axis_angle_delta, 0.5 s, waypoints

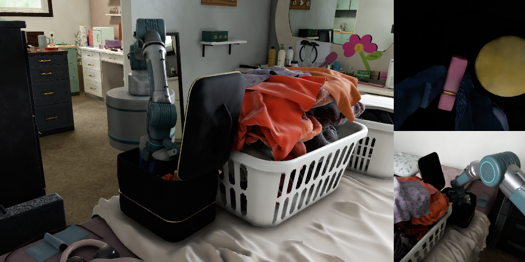R 560 -362 119, -26 -2 -97, 96 5 -26, 19. Camera 1415 -984 647, -68 66 -32, 69 72 2

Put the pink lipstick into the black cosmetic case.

position: 0.2 0.0 2.1; rotation: -0.91 -0.41 -0.04 0.1; gripper: 3.4
